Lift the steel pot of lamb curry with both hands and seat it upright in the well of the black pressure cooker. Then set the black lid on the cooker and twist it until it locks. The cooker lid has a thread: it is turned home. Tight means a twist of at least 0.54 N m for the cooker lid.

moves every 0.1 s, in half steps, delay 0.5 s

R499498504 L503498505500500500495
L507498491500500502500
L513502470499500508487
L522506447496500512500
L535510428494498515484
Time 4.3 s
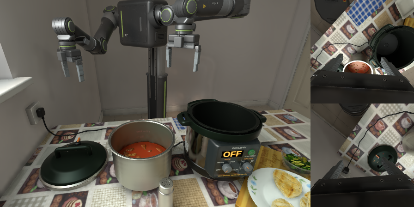C524 R407556441500600500581500441110e416526510 L526540426500600500581500441110e588480465

L546514422494498515500
L556516423492498513493
L561520428490498513500
L568522437488498510492
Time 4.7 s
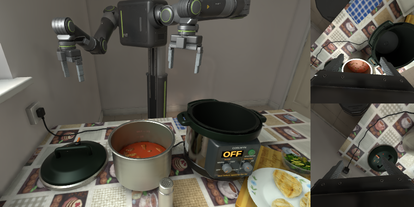C524 R407556441500600500581500441110e416526510 L529541418495600499581504441097e588481465

L575524444487496508500
L580526449487496506493
L583528458488496502500
L586532464488496500493
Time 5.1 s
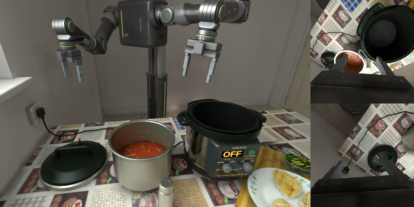C524 R407556441500600500581500441110e416526510 L540545400484598494581510442082e589487466

L589534475490496501500
L591534483490496499494
L590534491490496497500
L587536497491496495497
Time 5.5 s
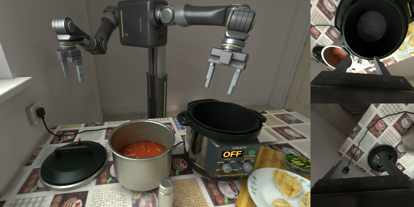C524 R407556441500600500581500441110e416526510 L558552387479597485582509443067e589491466

L574532503493496495500
L556522506495496495500
L533512507
L513502506
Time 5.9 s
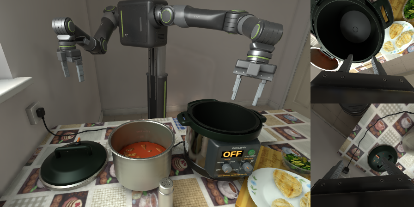C524 R407556441500600500581500441110e416526510 L578560381479595478583505445054e589497467

hold
hold
hold
hold
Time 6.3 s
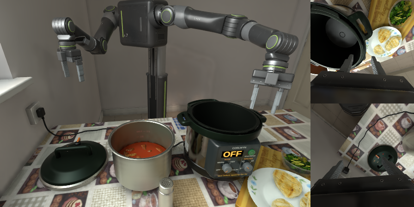C524 R407556441500600500581500441110e416526510 L591566381483595474585501447051e589501468

L499496508
L499494510
L499492510
hold
hold
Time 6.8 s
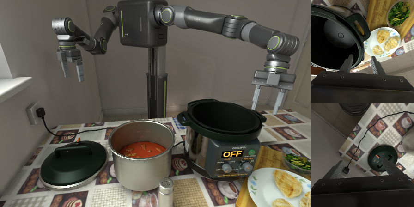C524 R407556441500600500581500441110e416526510 L592566381483595474585500447051e589501468

hold
L494520497498500500500
L490544488
L486552486
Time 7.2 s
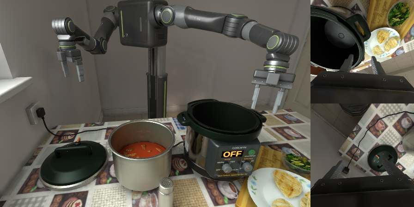C524 R407556441500600500581500441110e416526510 L592565382483595474585500447051e590499469

L488552488
L489550490
L489544492
L491540493
L493536495
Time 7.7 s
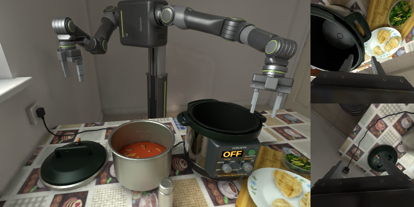C524 R407556441500600500581500441110e416526510 L590572380483595473585500447051e585508466

L494520499
hold
hold
L499494506500500498460
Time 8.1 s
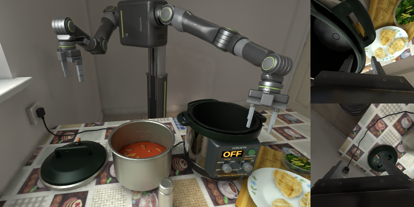C524 R407556441500600500581500441110e416526510 L588583376483595473585500447051e577517460

L499494506500500500460
L497496506500500500460
hold
hold
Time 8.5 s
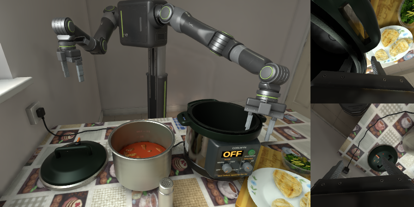C524 R407556441500600500581500441110e416526510 L587588375483595473585500447051e574518459

L499496506498500500460
L499496508498500500471
hold
hold
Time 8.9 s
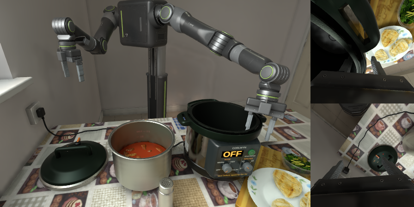C524 R407556441500600500581500441110e416526510 L587588375483595474585500447050e574518458

L501496504
hold
hold
hold
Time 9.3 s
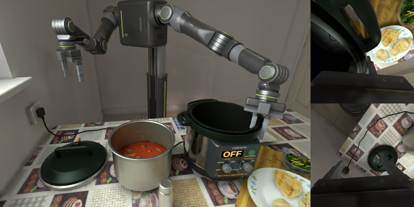C524 R407556441500600500581500441110e416526510 L587588375483595473584500446020e574518459

hold
L492496513498502500500
L480494523498504500500
L462494535500508500500
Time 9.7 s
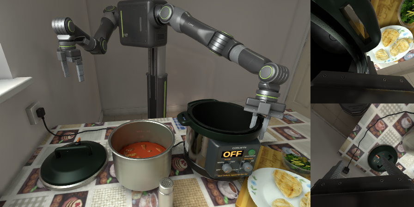C524 R407556441500600500581500441110e416526510 L587588375483595473584500446020e574518458

L449494547500512500500
L439496554500512500500
L441496556500510500500
L448496553
R504498503 L456496552
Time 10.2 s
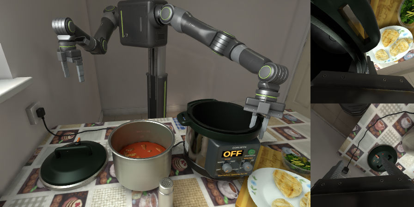C524 R408556440500600500581500441110e417527509 L586588377483595473584500446020e581518464

L457496556502502502500
R499498506 L457496560502500502500
L454496562502500502500
R497498506 L455496560502500502500
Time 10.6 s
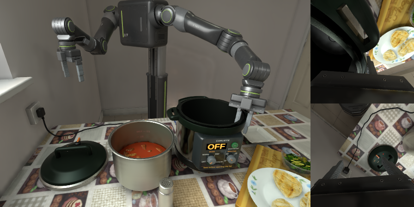C524 R407556441500600500581500441110e416527510 L575588386483595474581499442020e589515473

L455496558502498502500
L455496556502496502500
L453496556501496504500
L450496553502498502500
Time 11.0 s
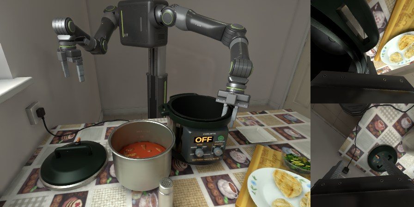C524 R407556441500600500581500441110e416527510 L567588397484595473583498444020e595508479

L446496551502498502500
L444496550502496502500
L442496548502496502500
L441496546502496502500
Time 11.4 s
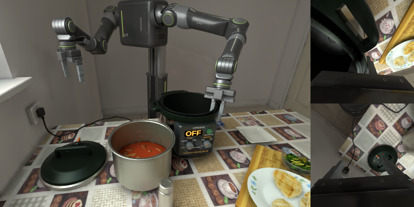C524 R407556441500600500581500441110e416526510 L559588408485595472586498449020e598502482

L437496541502498502500
L433496541502498502500
L431496540501496504500
L431496540502496502500
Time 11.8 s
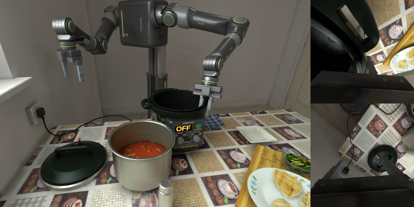C524 R407556441500600500581500441110e416526510 L549588417487595471589498454020e599504485

R499498504 L436496537500496502500
L436496533500496502500
L435496527
R499498504 L432496522
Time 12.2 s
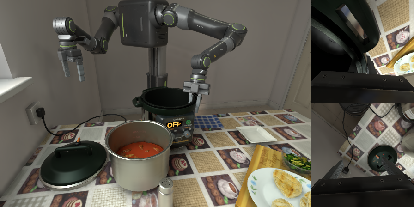C524 R407556441500600500581500441110e416526510 L538588425488595471591499458020e597515487

L431496516
L428496509500506500500
L429496504498508500500
L429496502498508500500
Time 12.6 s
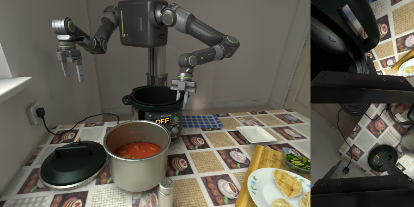C524 R407556441500600500581500441110e416526510 L526588431489595471593499462020e590532491

L430496498498510500500
L430496496498510500500
L432496494498510502500
L436496493496510501500
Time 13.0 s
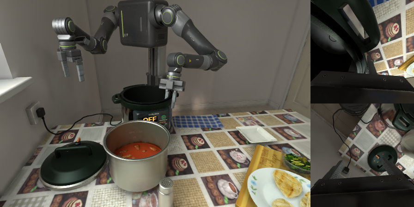C524 R407555441500600500581500441110e416526509 L512588433487595472591500459020e575549492

L446496496496506501500
L460496498496504501500
L476496500
hold
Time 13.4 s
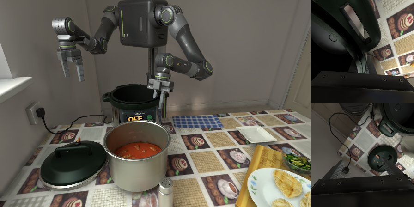C524 R407555441500600500581500441110e416526509 L499588432485595473588500452020e558560490

hold
hold
hold
hold
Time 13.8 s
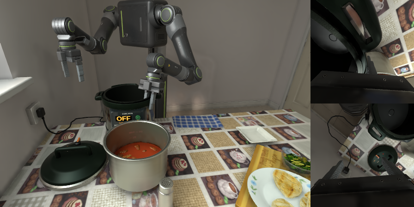C524 R407556441500600500581500441110e416526509 L490588431484595475584500446020e549564489

hold
L497498504500500500500
hold
hold
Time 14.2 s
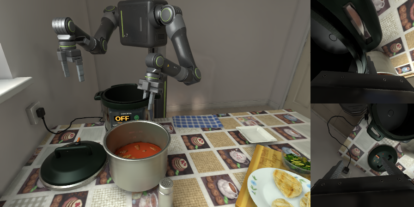C524 R407555441500600500581500441110e416526509 L490588430484595475584500446020e549564489

hold
L500498502
hold
hold
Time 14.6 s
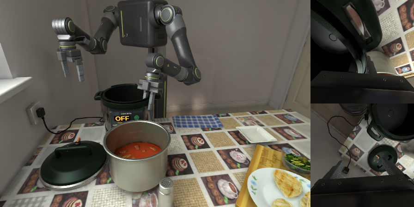C524 R407555441500600500581500441110e416526510 L490588431484595475584500446020e550564489

hold
L500498502500500500530
hold
hold
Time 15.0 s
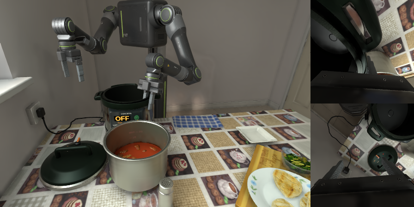C524 R407556441500600500581500441110e416526509 L490588431484595475584500446020e550564489

hold
hold
hold
hold
